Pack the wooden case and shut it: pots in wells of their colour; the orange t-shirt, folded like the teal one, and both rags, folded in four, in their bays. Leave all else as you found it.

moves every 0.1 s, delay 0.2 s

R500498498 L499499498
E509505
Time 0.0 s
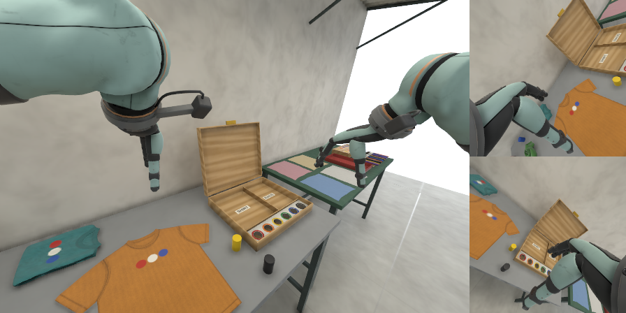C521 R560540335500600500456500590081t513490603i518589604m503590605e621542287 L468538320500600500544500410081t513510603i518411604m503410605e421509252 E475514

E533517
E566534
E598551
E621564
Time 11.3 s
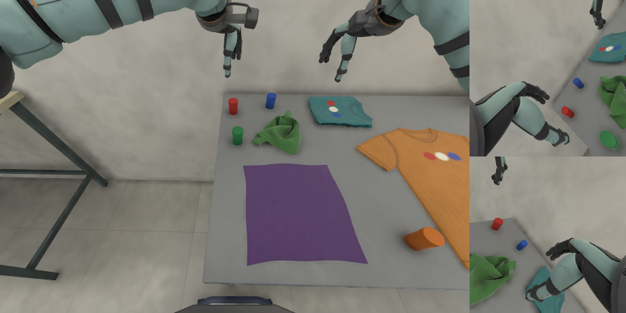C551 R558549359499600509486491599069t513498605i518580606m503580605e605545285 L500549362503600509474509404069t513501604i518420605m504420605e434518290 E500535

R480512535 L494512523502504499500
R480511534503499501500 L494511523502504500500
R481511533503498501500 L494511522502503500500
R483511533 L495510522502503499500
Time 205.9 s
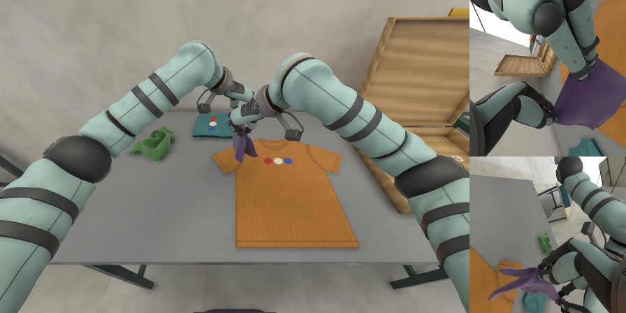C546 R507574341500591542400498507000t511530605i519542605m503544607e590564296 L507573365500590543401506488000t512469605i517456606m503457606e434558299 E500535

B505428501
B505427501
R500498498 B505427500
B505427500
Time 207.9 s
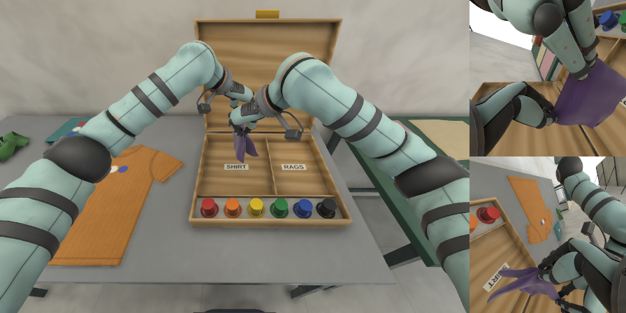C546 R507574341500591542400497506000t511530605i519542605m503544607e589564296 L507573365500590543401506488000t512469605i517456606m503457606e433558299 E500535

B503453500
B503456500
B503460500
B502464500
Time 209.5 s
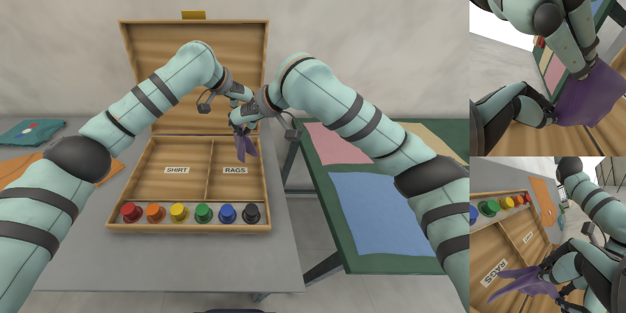C547 R507574341500591542400497506000t511530605i519542605m503544607e589564295 L507573365500591543401506488000t512469605i517456606m503457606e433558299 E500535

hold
R500499499
hold
hold
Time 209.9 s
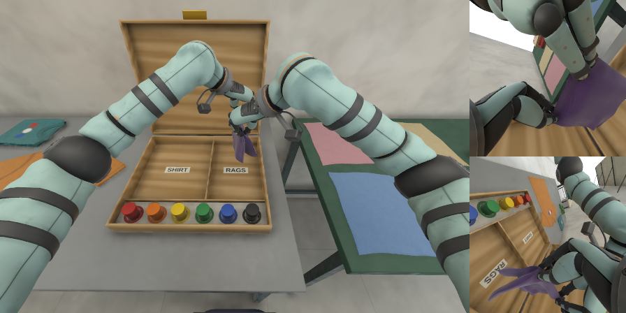C546 R507574341500591542400497506000t511530605i519542605m503544607e590564296 L507573365500590543401506488000t512469605i517456606m503457606e434558299 E500535

hold
hold
hold
hold
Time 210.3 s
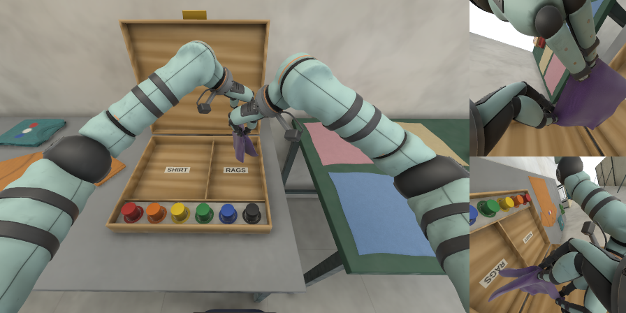C546 R507574341500591542400497506000t511530605i519542605m503543607e590564296 L507573365500590543401506488000t512469605i517456606m503457606e434558299 E500535

hold
hold
hold
hold
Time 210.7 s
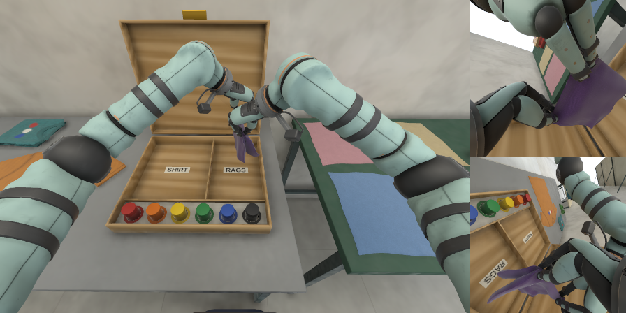C546 R507574341500591542400497506000t511530605i519542605m503543607e590564296 L507573365500590543401506488000t512469605i517456606m503457606e434558299 E500535

R505500499 L504501500
R510502501499500500500 L509504502
R514505504 L514506504498500500500
R517507505499501500500 L517508505
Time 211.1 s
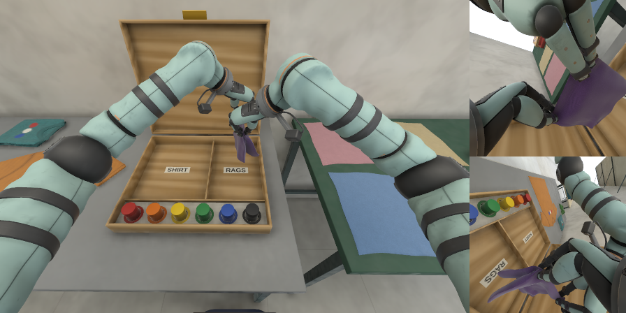C546 R508574341500591542400498506000t511530605i519542605m503543607e590564295 L508574366500590543401506488000t512469605i517456606m503457606e435558299 E500535

R519508506498501500500 L519510506498501500500
R520509506498501500500 L519510507497501500500
R517511505498501500500 L516511506
R513512504 L512512504499500500500
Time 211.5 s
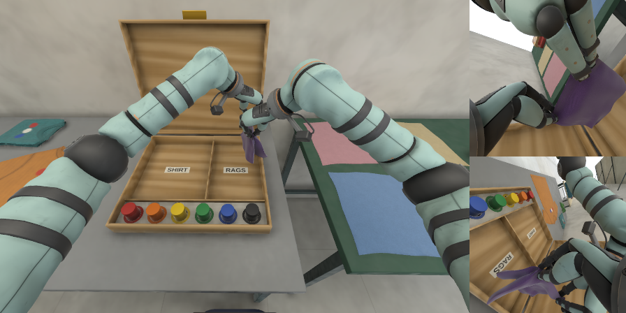C546 R515578344501592539400497507000t511530605i519542605m503543607e594566293 L515578369500592540401505488000t512469605i517456606m503457606e443558300 E500535

R508512502 L507513502
R504513500500500500500 L503513501
R501513500 L500513500
R499512500 L499512500
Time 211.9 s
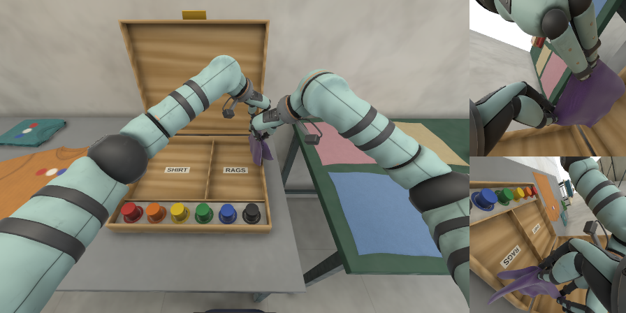C546 R521584346501593537400497508000t511530605i519542605m503543607e597570290 L520584371500593537401505489000t512469605i517456606m503457606e451558300 E500535

R496511499 L496511500
R494510500 L493510500
R492508500 L491508501
R490507500 L490506501
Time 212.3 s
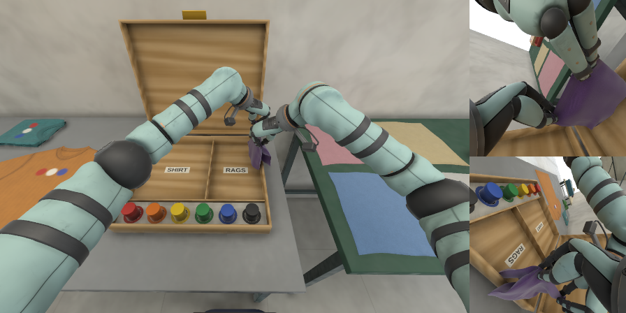C546 R521590347500593537400497508000t511530605i519542605m503543607e597574289 L521590372500593537401505489000t512469605i517456606m503457606e452561299 E500535

R489506500 L488506501
R488506500 L488506501
R488507501 L487507501
R488509501 L487509501
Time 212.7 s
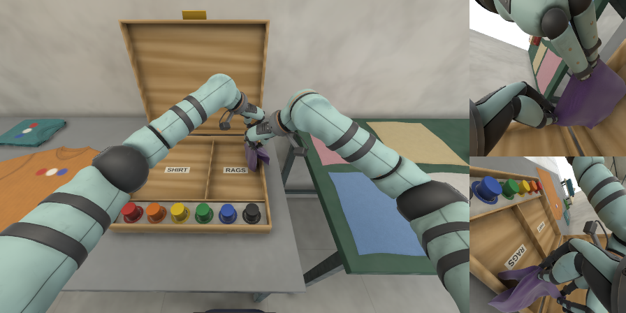C546 R517594348501593537400497508000t511530605i519542605m503543607e594576290 L517594373500593537401505489000t512469605i517456606m503457606e449564299 E500535

R487510501501500500500 L487509501501500500500
R487510501 L486510501
R487510501 L486510502
R487510501501500500500 L487509502501500500500
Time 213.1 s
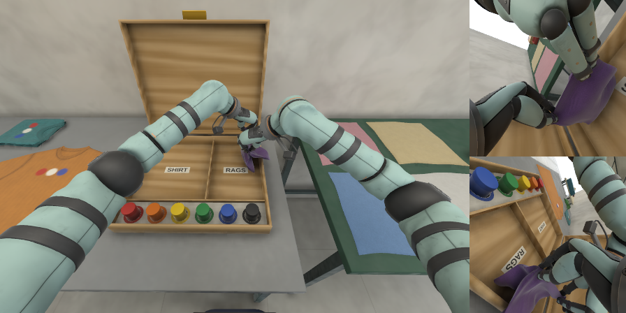C546 R512598349500593538400497508000t511530605i519542605m503543607e590578291 L512598374500593538401505489000t512469605i517456606m503457606e446567298 E500535

R487510501 L487510501
R487510500501500500500 L487510501
R487510500 L487510501
R487510501501500500500 L487510501501500500500
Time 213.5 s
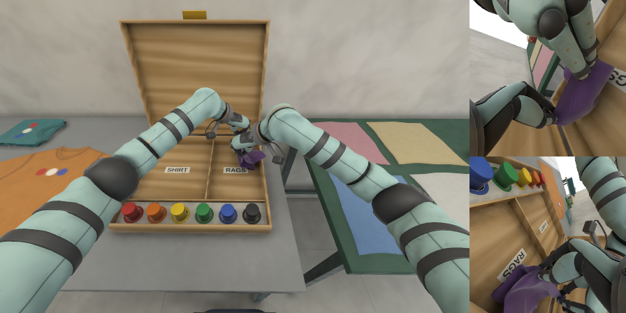C546 R506604350501592538400497508000t511530605i519542605m503543607e585581291 L506603375500592539401505489000t512469605i517456606m503457606e442571297 E500535

R487510501 L487510502
R487510501 L487510502
R487510501501500500500 L487510501
R487510501 L487511501501500500500
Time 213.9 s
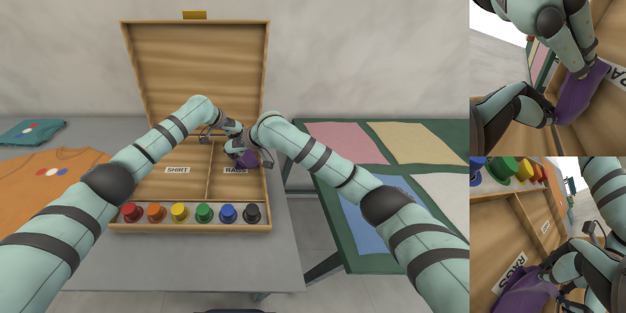C546 R501609351500592539400497508000t511530605i519542605m503543607e580584292 L501609376500592539401505489000t512469605i517456606m503457606e440574296 E500535

R488510501501500500500 L487510502
R488510501 L487509502
R489509500501500500500 L489509501
R490508500 L490508501501500500500
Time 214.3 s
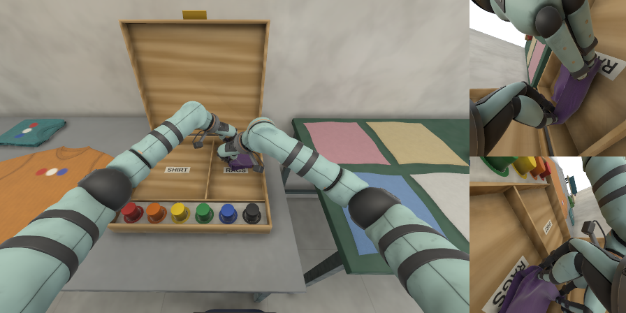C546 R495614353501592540400497508000t511530605i519542605m503543607e575586292 L495614377501592540401505489000t512469605i517456606m503457606e438576295 E500535

R492506500 L492506500
R493504499 L494504500
L496501499
R499499498
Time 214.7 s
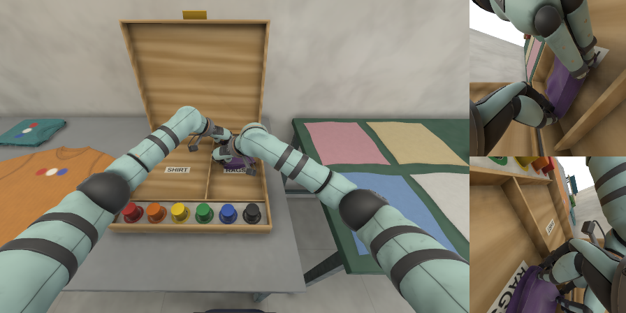C546 R491618354501592540400497508000t511530605i519542605m503543607e571587292 L491619378501591540401505489000t512469605i517456606m503457606e436578294 E500535

hold
L501498499
hold
hold
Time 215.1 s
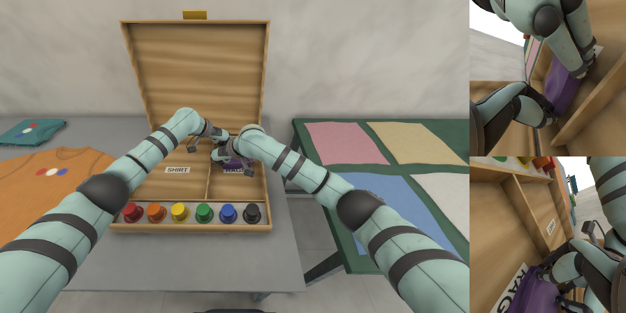C546 R490619354501592540400497508000t511530605i519542605m503543607e570588292 L490619378501591541401505489000t512469605i517456606m503457606e436579294 E500535

L500498498
hold
hold
hold
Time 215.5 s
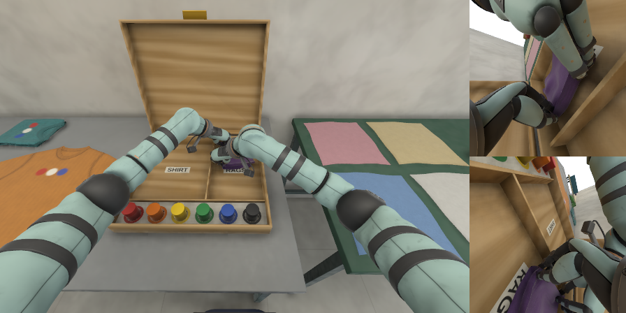C546 R490619354501592540400497508000t511530605i519542605m503543607e570588292 L490620378500591540401505489000t512469605i517456606m503457606e436579294 E500535

hold
Rt502511496i499496498m501498497 Lt502491497i500505498m500501499
Rt502500499i499506501m501507499 Lt501501499i501495500m500493500
Rt502491500i500515501m501511500 Lt501509499i501487500m500486500
Rt502489500i499513500m500514500 Lt501511500i500488499m500486500
R500498499t501489500i500513500m500511500 Lt501511500i500488499
Rt500495499i500507499m500506499 Lt500506500i500494499
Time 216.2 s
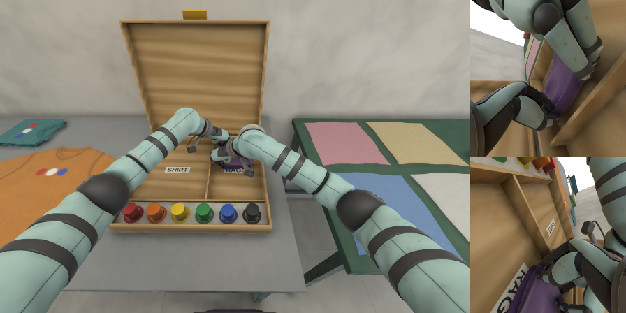C546 R490619354501592540400497508011t513527605i518550606m503551606e570588292 L490620378500591541401505489012t512473604i518449606m503448606e436579294 E500535

Lt500502500i500497500
Ri500501500
hold
hold
Li500501500
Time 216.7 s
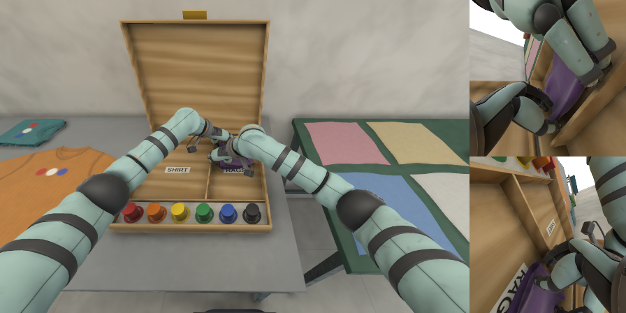C546 R490619354501591540400497508027t513520604i518559606m503559605e570588292 L490619378501591541401505489027t513481604i518441605m503441606e436579294 E500535

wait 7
R500497499 L500497498
R500495498 L500495498
R501492497 L500491498
R501490497 L500489497
R500488498 L500488496
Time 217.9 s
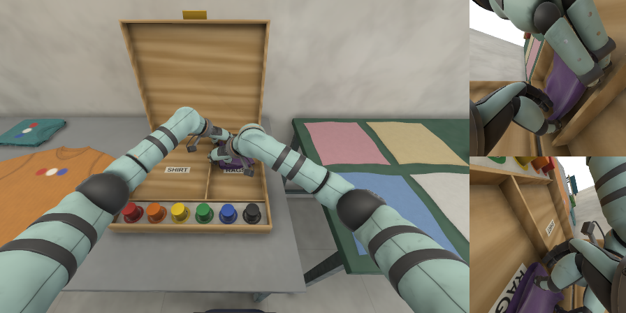C546 R490618353501591540400497508027t513520604i518559606m503559605e570587292 L490618378501591541401505489027t513480604i518442605m503441606e436579294 E500535

R500487497 L500487496
R500488497 L500487497
R501489497 L500488496
R501490497 L500491497
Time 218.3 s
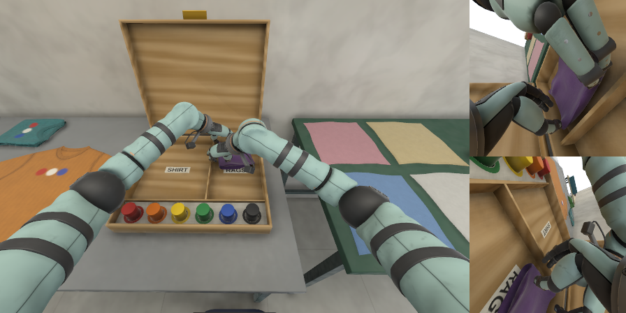C546 R490614353501591540400497508027t513520604i518559606m503559605e571585293 L490614378500591541401505489027t513480604i518442605m503441606e434577294 E500535

R500493498 L500493498
R500496499 L500495498
hold
hold
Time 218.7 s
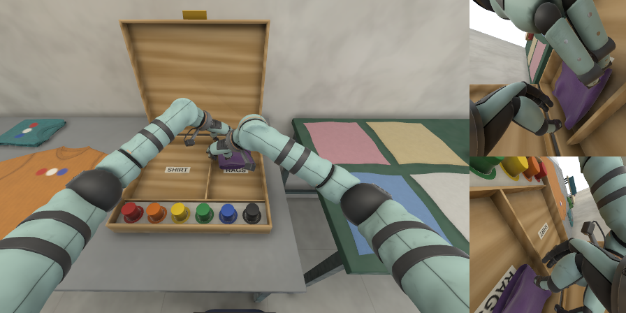C546 R490611352501591540400497508027t513520604i518559606m503559605e571584293 L490611377501591541401505489027t513480604i518442605m503441606e433576295 E500535

R502494496 L498494496
R505490493 L495490493
R508486491 L492486491
R509484490 L491484490
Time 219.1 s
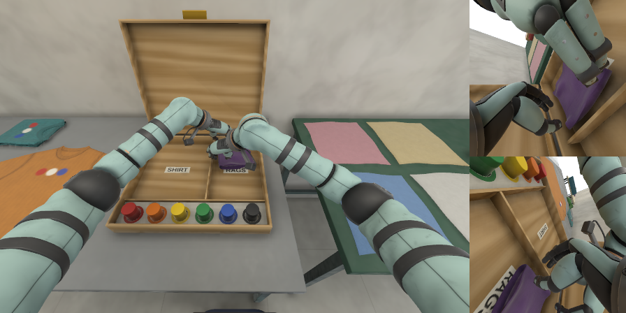C547 R491609351501591540400497508027t513520604i518559606m503559605e572584293 L489609376500591541401505489027t513480604i518442605m503441606e432576294 E500535

R511482489 L490482488
R513481488 L488481487
R518482490499502501500 L486482487498498500500
R523485492497505501500 L485484487497496499500
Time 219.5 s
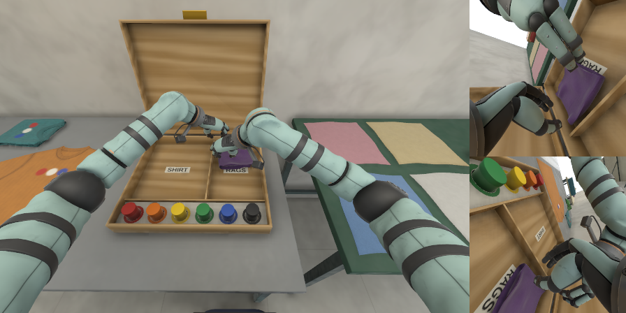C546 R495602347501591541400497508027t513520604i518559606m503559605e577582293 L485603372500591541401505489027t513480604i518442605m503441606e425576293 E500535

R528488495495508502500 L484488486495493498500
R533490498493510502500 L483490485492490498500
R536491499492512502500 L482491485492489498500
R537492500492512503500 L481492485492490498500
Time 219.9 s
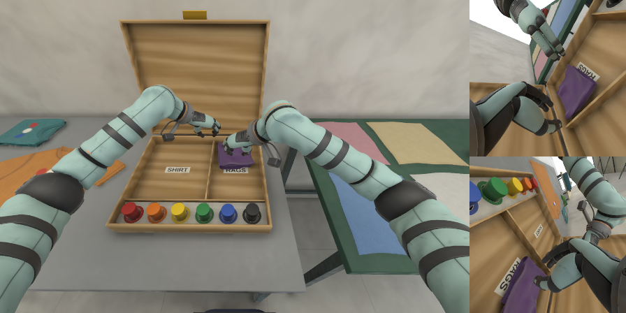C546 R506597345502593536402495517027t513520604i518559606m503559605e587579292 L478597366499594535402507480027t513480604i518442605m503441606e416574290 E500535

R538492500492512503500 L481493485492490498500
R538493500492512502500 L481493485492489498500
R538493500492512502500e520494489 L481492485492489498500
R538493500492512503500 L481492485491490498500
